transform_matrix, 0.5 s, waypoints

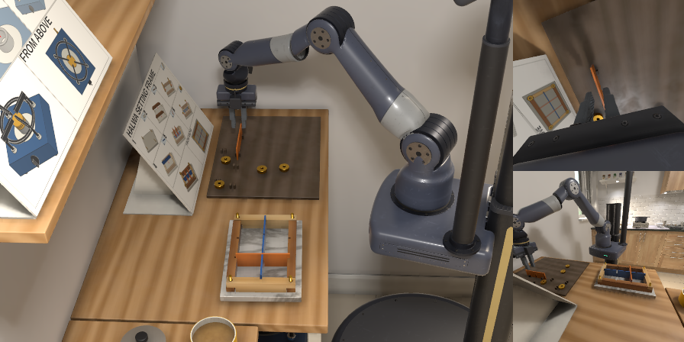R 626 -143 934, 0 0 -100, -97 -25 0, 20. Base. Camera -83 1519 2138, 29 -74 -61, -94 -34 -4
matrix: 0.251 -0.968 0.002 0.626 -0.968 -0.251 -0.002 -0.143 0.003 -0.001 -1.000 0.934; gripper: 0.020
base: 0.000 0.000 0.000

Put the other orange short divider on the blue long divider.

matrix: 0.268 -0.963 -0.001 0.625 -0.963 -0.268 -0.014 -0.142 0.013 0.004 -1.000 0.895
